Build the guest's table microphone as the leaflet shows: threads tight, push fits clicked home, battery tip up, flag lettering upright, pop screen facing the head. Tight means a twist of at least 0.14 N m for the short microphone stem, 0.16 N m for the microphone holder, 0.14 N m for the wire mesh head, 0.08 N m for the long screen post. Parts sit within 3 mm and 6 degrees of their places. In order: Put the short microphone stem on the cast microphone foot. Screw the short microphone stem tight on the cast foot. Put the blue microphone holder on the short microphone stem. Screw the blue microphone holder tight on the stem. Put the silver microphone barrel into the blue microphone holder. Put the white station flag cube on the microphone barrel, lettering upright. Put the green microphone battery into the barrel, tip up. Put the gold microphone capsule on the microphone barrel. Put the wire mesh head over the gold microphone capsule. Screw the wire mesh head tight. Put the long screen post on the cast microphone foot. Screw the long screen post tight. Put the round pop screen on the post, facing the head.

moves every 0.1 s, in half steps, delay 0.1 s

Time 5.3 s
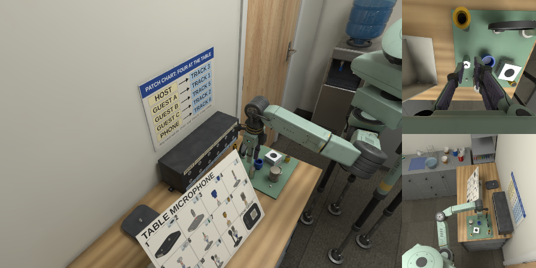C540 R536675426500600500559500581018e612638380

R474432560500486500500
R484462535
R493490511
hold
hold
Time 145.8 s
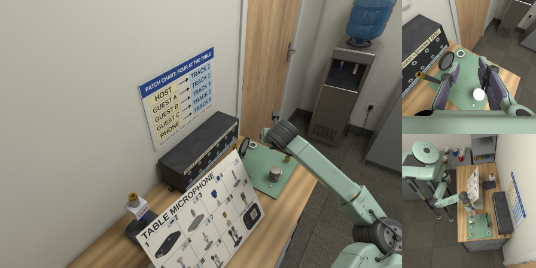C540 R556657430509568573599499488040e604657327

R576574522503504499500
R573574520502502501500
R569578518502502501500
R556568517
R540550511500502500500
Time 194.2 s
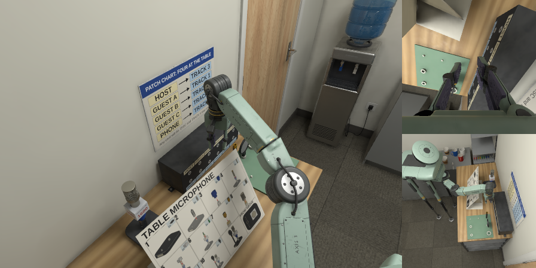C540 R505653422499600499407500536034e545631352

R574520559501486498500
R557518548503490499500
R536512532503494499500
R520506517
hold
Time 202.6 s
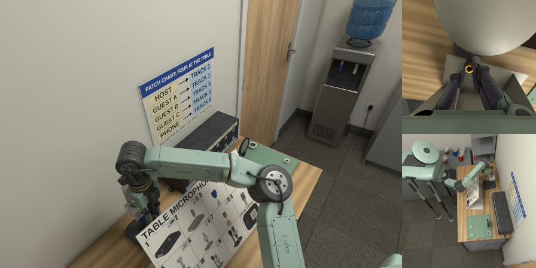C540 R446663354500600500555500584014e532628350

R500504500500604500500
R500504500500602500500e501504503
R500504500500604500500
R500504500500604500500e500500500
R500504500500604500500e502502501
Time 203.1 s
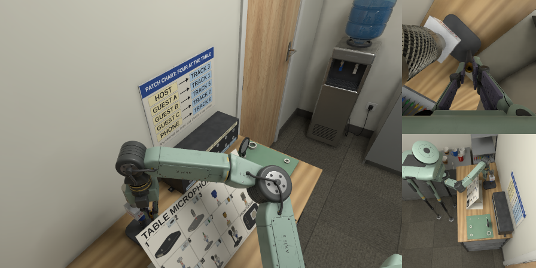C540 R446663354500600500600500502014e532628350

R500504500498602499500e498510506
R500504500500604500500e500500500
R500504500500604500500
R500504500500594500500
R500504500500558500500
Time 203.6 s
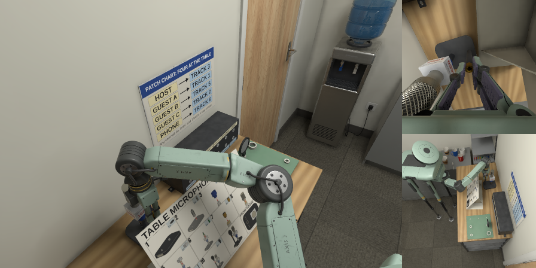C540 R446663354500600500557500418014e533626350

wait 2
R500504500500500500500
hold
R500502500
R500500500500500500512
hold
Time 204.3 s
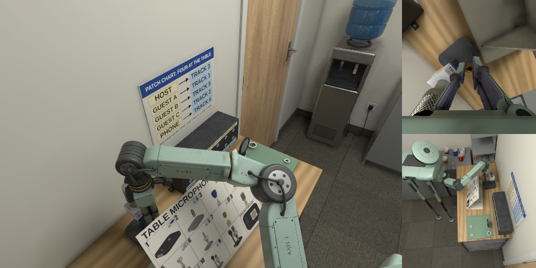C540 R446663354500600500534500406014e533624348

hold
hold
R500500500500492500500
R500500500500454500500
R498500499500414500500
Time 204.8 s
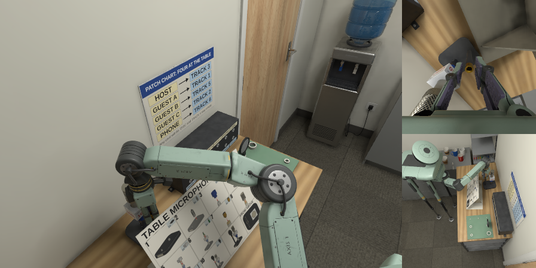C540 R446663355500600500536500407026e533624348

R498500499500398500500e488540523
R500500500500394500500
R500500500500394500500
R500500500501392498500
R500500500501394498500
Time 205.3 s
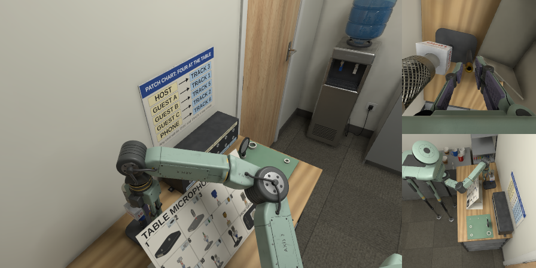C540 R446663354499600500596500472026e531633353

R500502500500392500500e493518507
R501502498500394500500e498506503
R501500498500396500500e501496498
R498500499500392500500e501496498
R500500500500394500500
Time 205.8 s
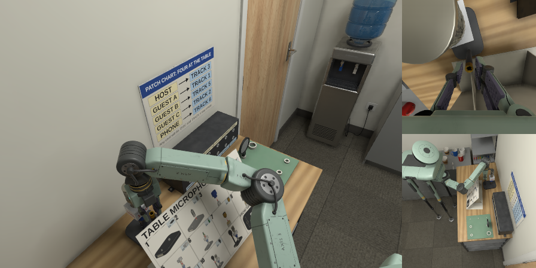C540 R446663354500600500575500566026e530637355

R500500500500394500500e500500500
R500500500500394500500
R503498499500394500500e501496498
R500500500500394500500
R502500501500394500500e504492498
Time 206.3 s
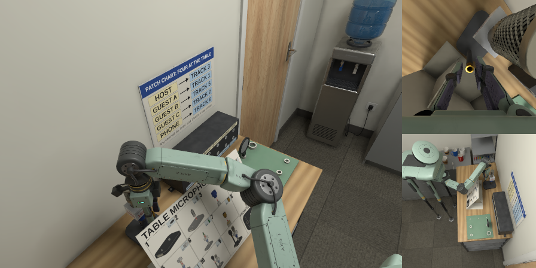C540 R446663354500600500483500599026e529637355

R500502500500392500500
R502500501502394501500e500498500
R499500502500394500500e501496498
R500498500501396498500e497502501
R500500500500392500500e498498499
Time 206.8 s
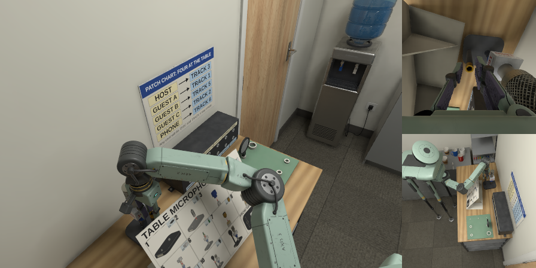C540 R446663354500600500408500538026e530637355

R500502500500394500500e501498498
R500500500500394500500e501494498
R500500500500394500500
R499500502500394500500e498498499
R499500502500394500500
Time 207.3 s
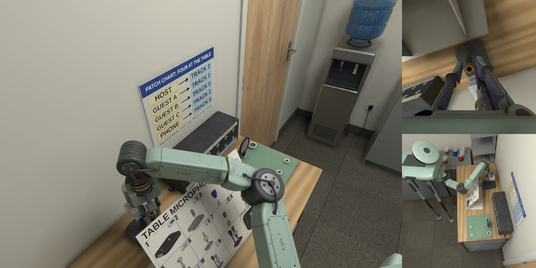C540 R446663354500600500419500442026e529637355

R500498500500400500500e495512504
R500500500500438500500
R500502500501480498500
hold
R500500500500500500483
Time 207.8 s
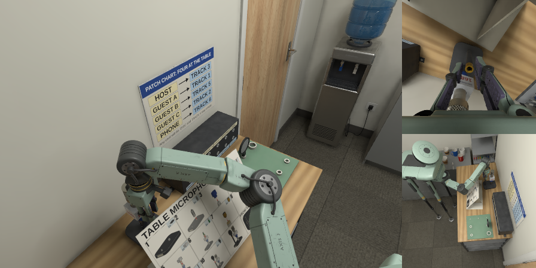C540 R446663354500600500474500404026e528639355

hold
hold
hold
hold
hold
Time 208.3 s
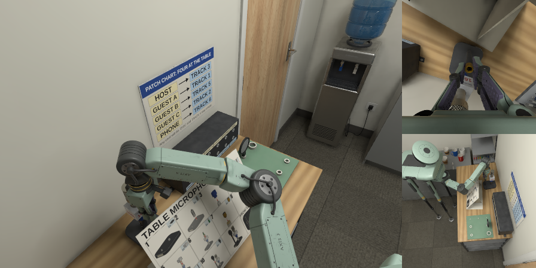C540 R446663354500600500474500404015e528639355

R500500500500508500493
R500500500500546500500
R500500500500586500500
R500500500500604500500
R500500500500606500500
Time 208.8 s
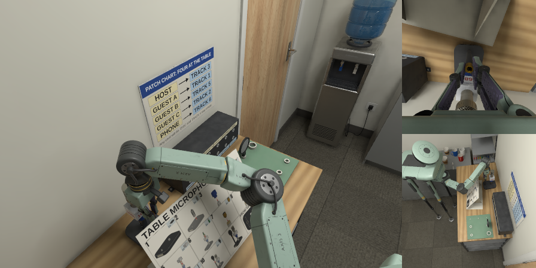C540 R446663354500600500451500413015e530636354

R500500500502608501500
R500500500502608501500
R500500500500610500500e508476488
R500500500500608500500e503486492
R500500500500608500500e499502502
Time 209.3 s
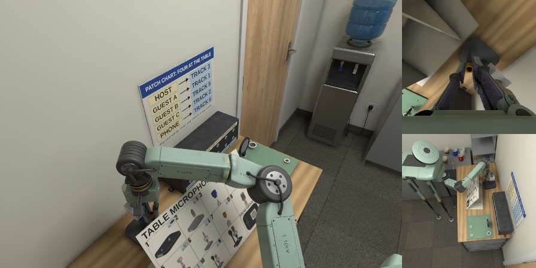C540 R446663354500600500400500495015e532629351

R500500500500608500500
R500500500500610500500e500500500
R500500500500610500500e501500498
R500500500500606500500e499502502
R500500500500608500500e500500500
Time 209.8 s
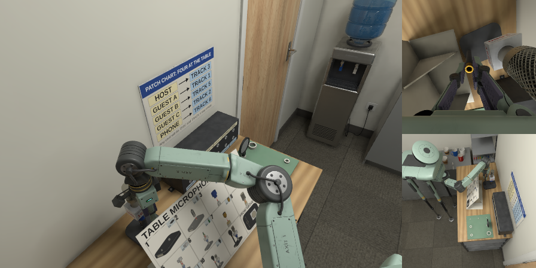C540 R446663354500600500452500588015e532628350

R500500500500608500500e499504502
R500500500500608500500e501498498
R500500500500608500500e500500500
R500500500500606500500e498506503
R500500500500610500500e499502502
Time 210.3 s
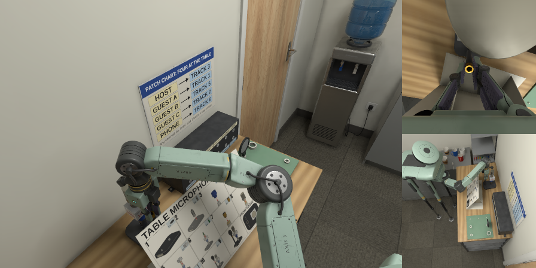C540 R446663354500600500550500587015e532628351

R500500500500610500500e500500500
R500500500500606500500e501498498
R500500500500608500500e500500500
R500500500500606500500e501496498
R500500500500608500500e501498498
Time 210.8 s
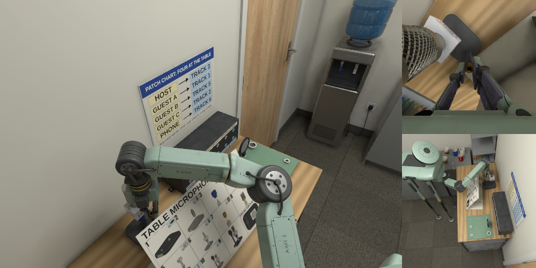C540 R446663354500600500600500502015e532628351

R500500500500606500500e501498498
R500500500500608500500e500500500
R500500500500608500500e504496498
R500500500500600500500
R500500500500562500500
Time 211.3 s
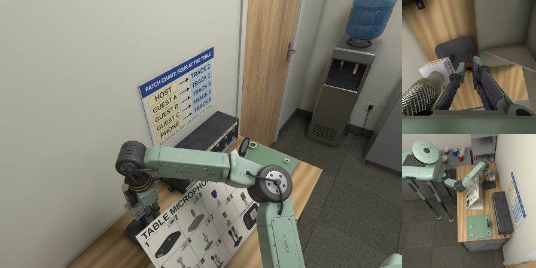C540 R446664355500600500562500422015e532627350

R500500500500522500500
hold
hold
R500500500500500500511
hold
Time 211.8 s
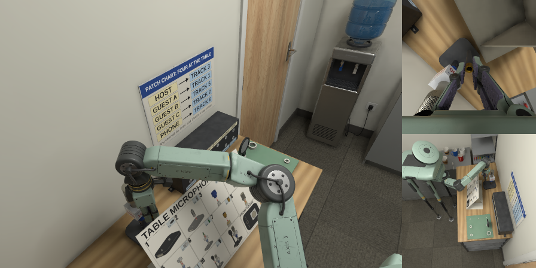C540 R446664355500600500529500404015e533625349

hold
hold
R500500500500492500500
R500500500500454500500
R500500500500414500500e493534519
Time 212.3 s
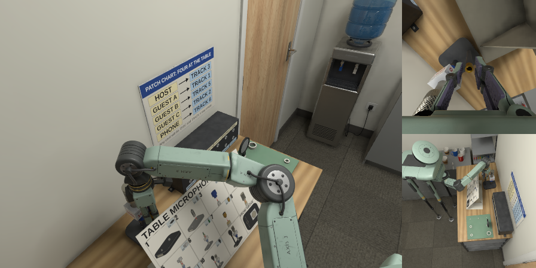C540 R446663355500600500536500407026e533625349

R500500500500398500500
R498502499500394500500
R498500499500392500500
R500500500500392500500
R500500500500394500500e493518507
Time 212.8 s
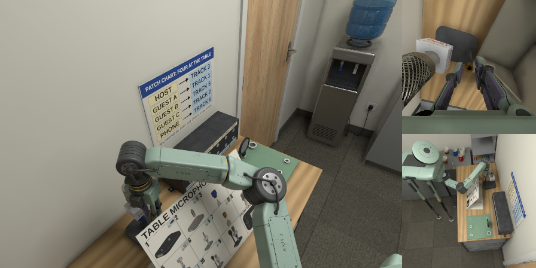C540 R446663354500600500598500478026e530634354

R501500498500392500500e498508503
R501500498500392500500e498508503
R500502500500394500500e500500500
R498502499500394500500e500498500
R500498500500394500500e501494498
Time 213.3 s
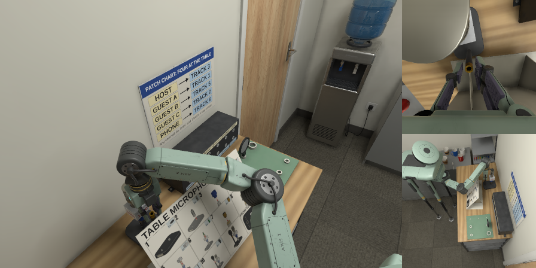C540 R446664354500600500577500564026e529637355

R500500500500390500500
R500500500500392500500e501498498
R500500500500392500500
R503498499502394501500e503500499
R500502500500392500500e503498499
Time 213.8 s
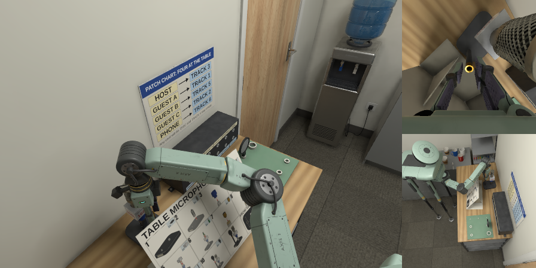C540 R446663354500600500485500599026e529637355

R502500501500390500500e504492498
R500500500500392500500e500498500
R500500500500392500500e496506502
R500500500500392500500e500500500
R500500500500390500500e500500500
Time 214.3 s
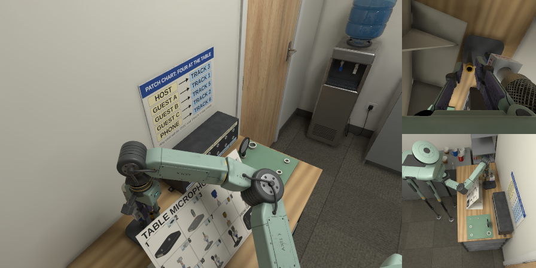C540 R446664354500600500404500529026e529637355

R500500500500394500500e501494498
R499500502500392500500
R499500502500394500500e501498498
R500500500500394500500
R500498500500392500500
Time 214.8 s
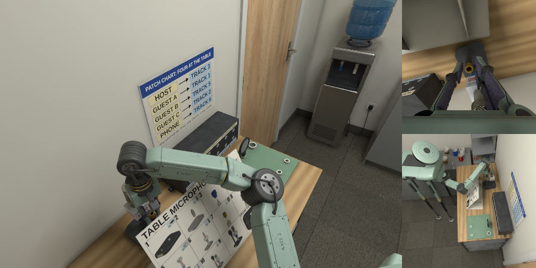C540 R446664354500600500419500442026e530637355

R499500502500400500500e490522508
R499502502500438500500
hold
hold
R500500500501500498483
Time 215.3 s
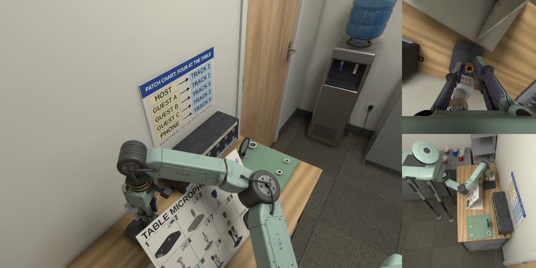C540 R446663355500600499474499403026e528641356

hold
hold
hold
hold
hold
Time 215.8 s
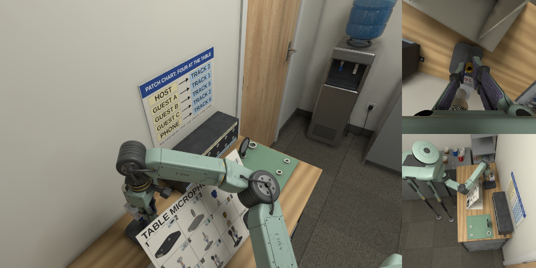C540 R446664355501600500474500403015e527640356

R500500500500508500494
R501500498500546500500
R501500498502586501500
R501500498500604500500
R501500498499606502500
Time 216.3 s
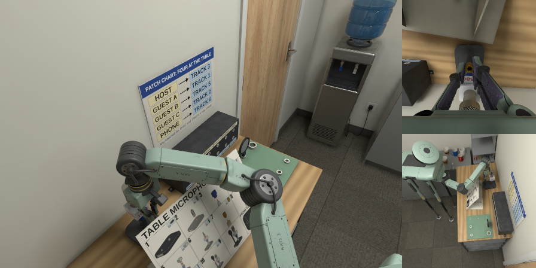C540 R446664355500600500436500424014e529638355

R500500500500606500500
R500500500500608500500
R501500498500608500500e515462481
R500500500500610500500e509474486
R500500500500608500500e503490495
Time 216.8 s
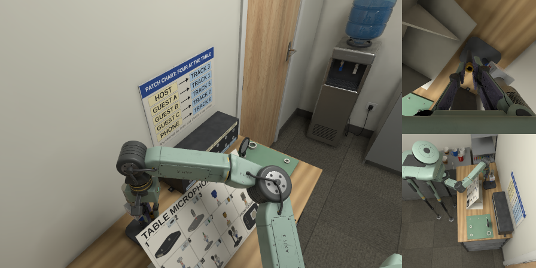C540 R446664354500600500401500516014e532629351

R500500500500606500500e499504502
R500500500500606500500e500498500
R500500500500608500500e499502502
R500500500500610500500
R500500500500606500500e498500499
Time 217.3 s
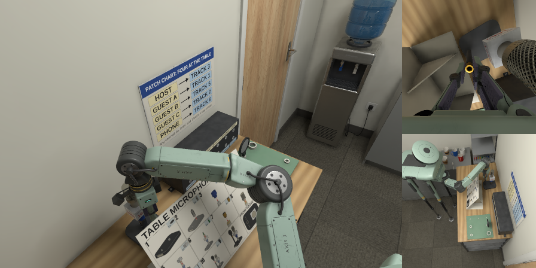C540 R446664354500600500462500592014e533629351

R500500500500606500500e498506503
R500500500500606500500e495506504
R500500500500608500500e498498499
R500500500500608500500e498498499
R500500500500608500500e499494497
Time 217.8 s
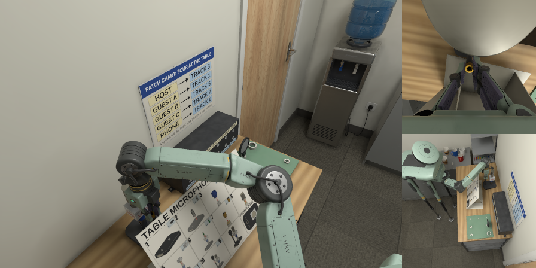C540 R446664354500600500558500581014e532628351

R500500500500608500500e497500501
R500500500500608500500e498506503
R500500500500610500500e497500501
R500500500500608500500e500500500
R502500501500608500500e501498498
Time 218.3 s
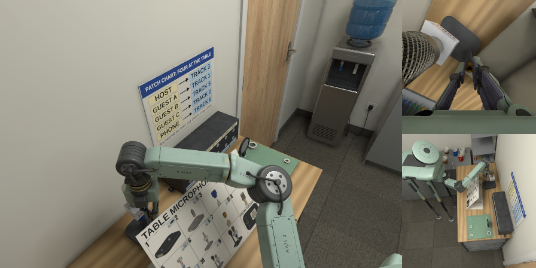C540 R446664354500600500600500503014e532628351

R502500501500606500500e500498500
R500500500500608500500e501496498
R500500500500608500500
R502500501500600500500
R502500501500564500500
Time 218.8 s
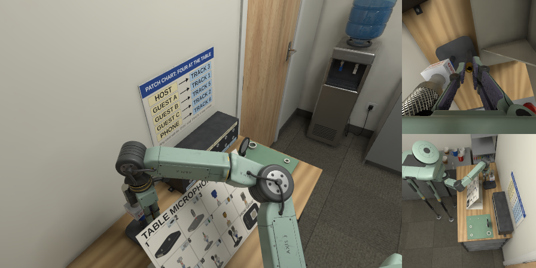C540 R446664355500600500547500412014e533626350

R500500500500524500500
hold
hold
R500500500500498500511
hold
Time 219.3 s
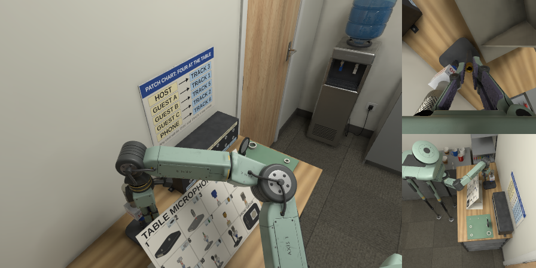C540 R446664355500600500529500404014e534623348

hold
hold
R500500500500492500500
R500500500500456500500
R500500500500416500500e492534521
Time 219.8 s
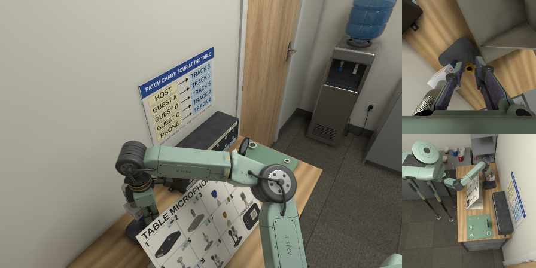C540 R446664355500600500536500407026e534624348

R498500499500398500500
R500502500500392500500
R500500500500392500500
R501500498500392500500
R498500499500394500500
